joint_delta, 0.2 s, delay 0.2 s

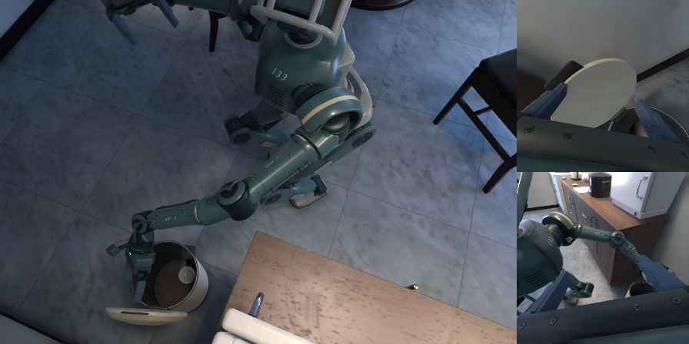R joints 89 36 -38 88 -43 91 -46, 386 -92 1061, -28 87 -40, 89 39 23, 110. L joints 81 17 -119 43 45 -60 -122, 712 340 582, 54 60 -58, 23 -78 -59, 110. Torso joints 122. Camera 425 610 1707, -17 -37 -91, -92 40 0

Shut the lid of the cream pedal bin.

L507518501449516535369500
